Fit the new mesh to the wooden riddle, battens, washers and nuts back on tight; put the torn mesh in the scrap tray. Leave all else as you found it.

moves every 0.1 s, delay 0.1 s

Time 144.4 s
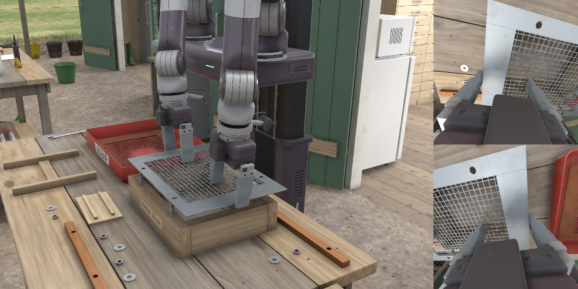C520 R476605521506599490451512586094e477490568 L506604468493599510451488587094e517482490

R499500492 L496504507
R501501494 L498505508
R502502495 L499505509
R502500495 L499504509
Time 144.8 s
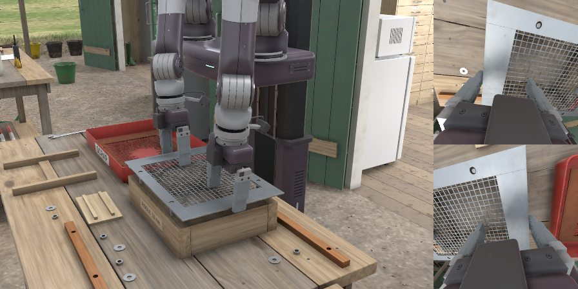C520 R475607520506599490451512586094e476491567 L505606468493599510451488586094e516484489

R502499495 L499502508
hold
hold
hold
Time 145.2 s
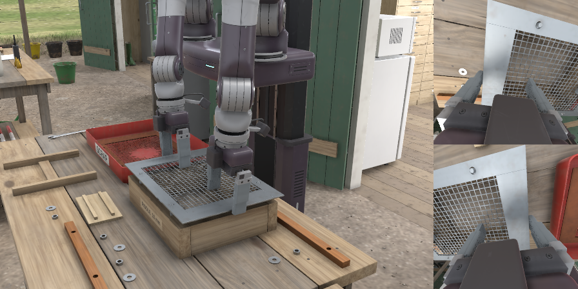C520 R475608520506599490451512586094e476493567 L505607468493599510451488586094e516485489

R502497495 L499501509
R502499495 L499503509
R502502495 L499506509
R502504494 L499507508
R502504494 L499508508
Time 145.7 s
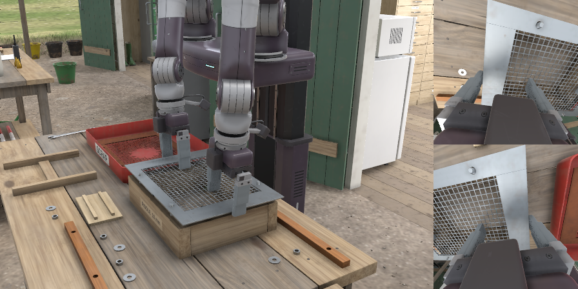C520 R475610520506599490451512586094e476494566 L505609468493599510451488586094e515486488

R502503494 L499508509
R503502495 L499506509
R502501495 L499504509
R501498496 L500501507
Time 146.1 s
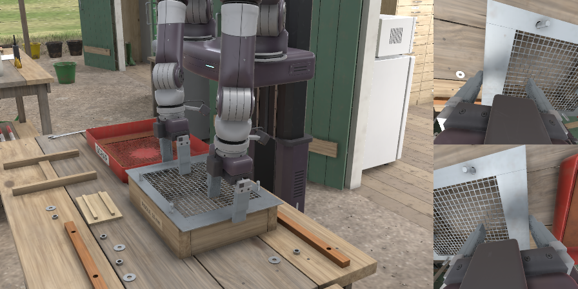C520 R475613520506599490451512586094e476497565 L505612468493599510451488587094e515489487

R500496498 L501500505
R499496500 L502499503
R499497502 L502499501
R498498504 L503499499
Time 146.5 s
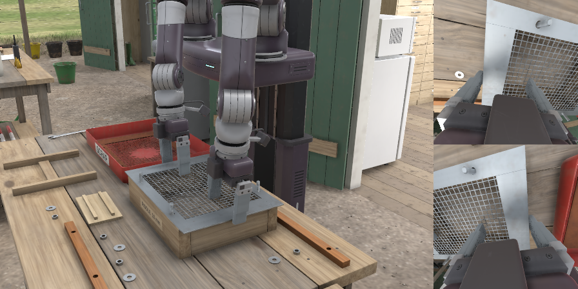C520 R475613520506599489451513586094e475496566 L505613468493599511451487586094e516490487

R498499506 L503499497
hold
hold
hold
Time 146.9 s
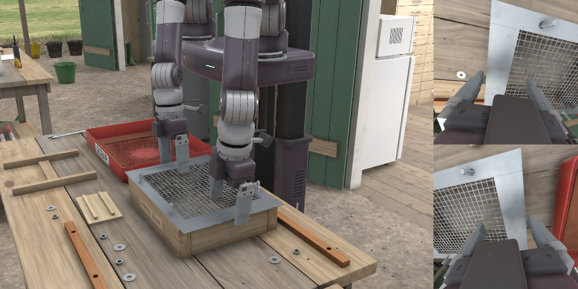C520 R474613521506599488450514586094e475496566 L506613467493599512451486586094e516490486

hold
R500499502
R499499503 L500499503
R499499504 L499498503
hold
L500499502
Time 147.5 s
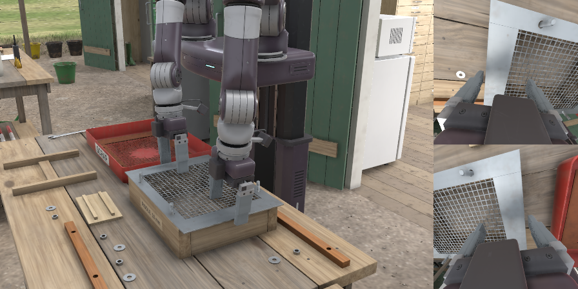C520 R473612522506599488450514586094e475495567 L506612467493599512451486586094e516490486

hold
hold
R500495502 L501495502500501500500
R500489502500499500500e499500500 L501488502500503500500e499494498
R500478503500498500500 L500477502500507500500
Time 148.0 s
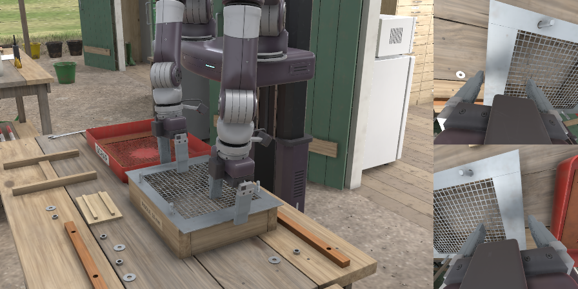C520 R473612522506599488450514586094e475495567 L506612467493599512452486586094e516489487

R498467504500498500497 L499467503500511500497
R492464508500496500500 L496463506499516500500
R482468513501494500494 L492464510499521499494
R471481521502493501500 L485475515499524499500
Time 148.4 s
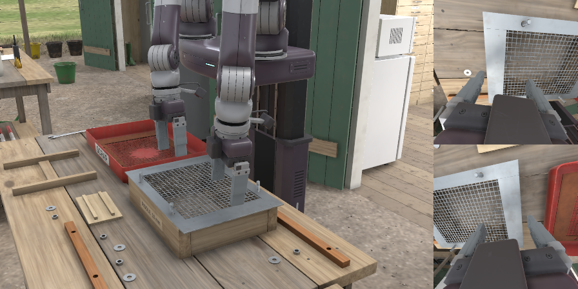C520 R471598523507599488446514583085e472483573 L505598468495599512469487594085e515476493

R459494527501492501494 L480488518499526499494
R452504531501491501500 L476497520499527500500
R449509533502491501494 L475501522499527500494
R448512534502491502500 L474503522498528500500
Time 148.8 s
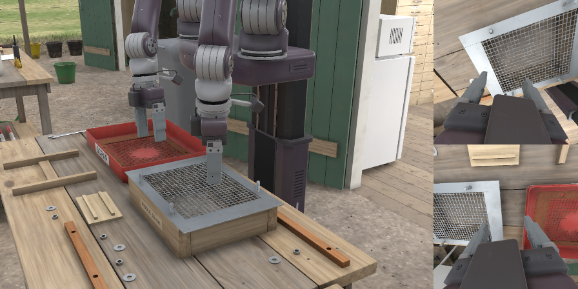C520 R456596532508599490438512577079e464481577 L498594474500599512502488599079e509473497

R448512535502490502494 L474503522498528501495
R448512535502490502500 L475503523499528501500
R447511535502490503495 L474503523499528501494
R447512535501491503500 L473503522498528501500
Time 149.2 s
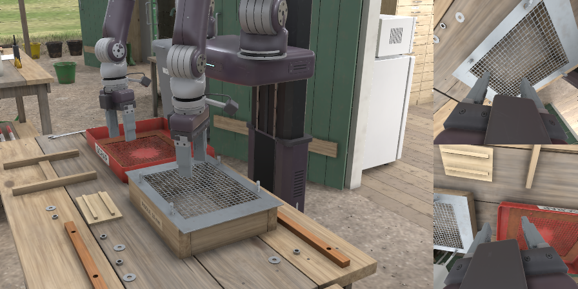C520 R432601547507600494426510567062e446485584 L485595484505600508546491588062e497473504

R446512535501491503494 L473502522498528502494
R446512535502490502500 L474502523499527502500
R447511535502490502494 L474502523499527502494
R447511535502491503500 L474503522499528502500
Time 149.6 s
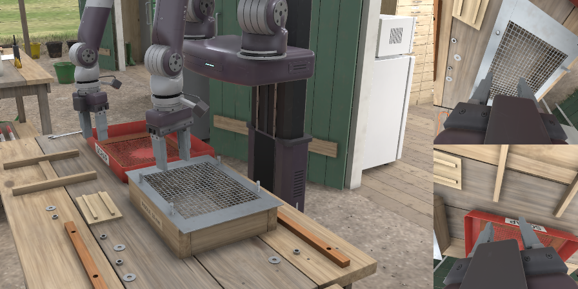C520 R409606561506600496417507556050e433491592 L474597493505600504577494563050e488474511

R446511534501491503494 L473503522499528502494
R447511534501490503500 L473503522499527502500
R446512535501490503488 L473503523499528502488
R447512534501491503500 L474503523500527502500
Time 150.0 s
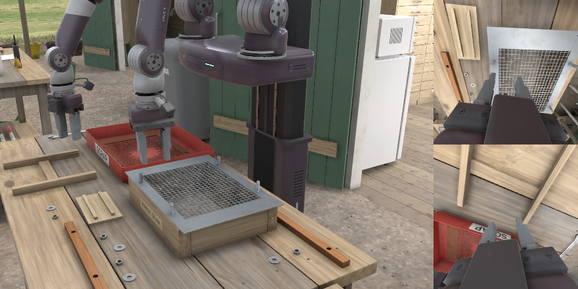C520 R390610573504600498411505546044e424497599 L464598500504600501595496532044e482475517

R447511534501491503500 L474502522500527502500
R451510532501491503500 L475502521500526502500
R457509528501492503500 L478502519500523502500
R466507522501494503500 L483502515501517502500
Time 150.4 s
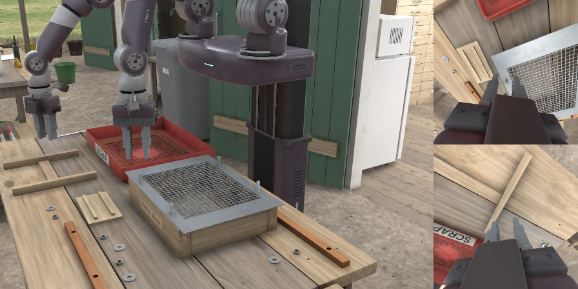C520 R368615586502600499406502533032e414509608 L453599509502600499600498492032e475477523

R477505516501496502500 L489501510501511501500
R488503509 L495500506500506501500
R496501504500499501500
L501499502
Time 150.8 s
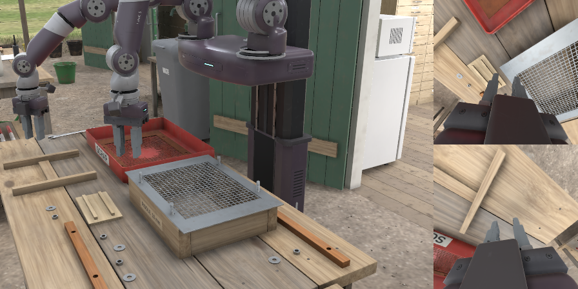C520 R357617592501600500404500527032e410518612 L447600513500600500596500474032e473478526

L501499502500500500500
hold
hold
L501500501
R502500501
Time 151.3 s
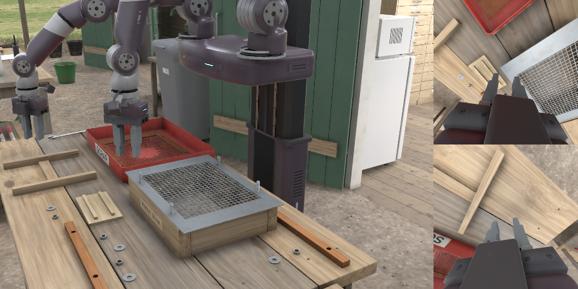C520 R357617592500600500404500527032e410518612 L447600513500600500596500473032e473478527

hold
hold
hold
B500500501
R502500502 B501502507
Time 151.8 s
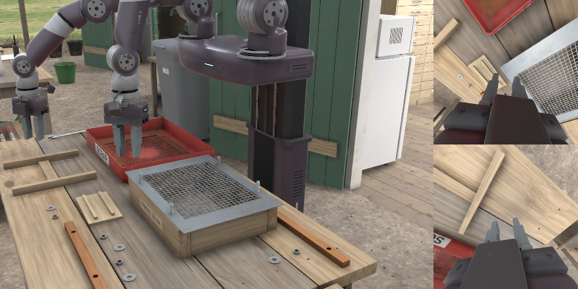C520 R357617592500600500404500527032e410518612 L447600513500600500596500473032e473478527

B501505517
B502508530
B503512541
B504515552
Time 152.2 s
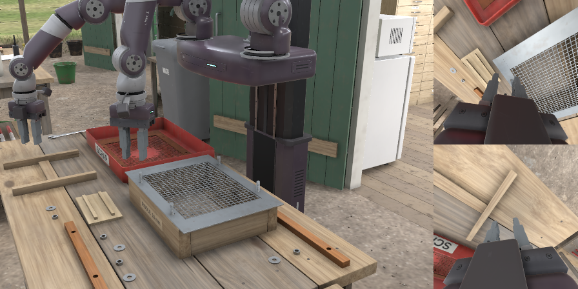C520 R359618576500600500402500519032e411518600 L455600505500600500598500481032e480478520

B504517561
B503519568
B504522575
B505522578
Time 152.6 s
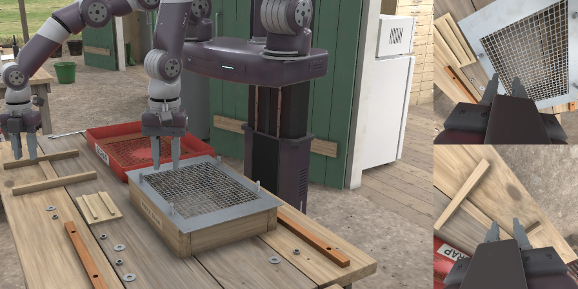C520 R370618539500600500400500500032e416519571 L478600487500600500600500500032e499479505

B505522581
B505523581
B505523579
B504521575
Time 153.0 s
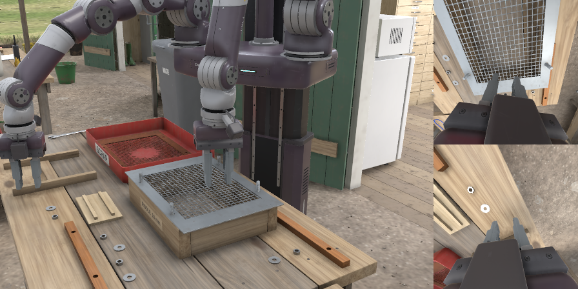C520 R393618496500600500403500476032e430518538 L510600471500600500597500524032e527478494

B503519569
B504517562
B504515553
B503512542
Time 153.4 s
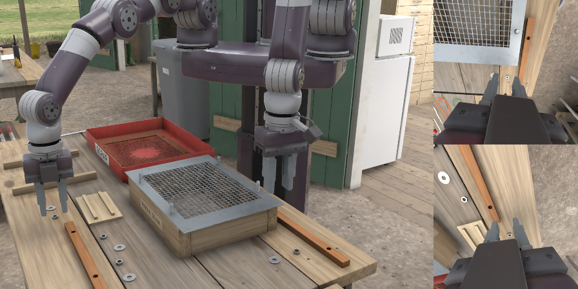C520 R418618467500600500409500459032e446518516 L538600464500600500591500541032e549478490

B502509532
B501505520
hold
hold
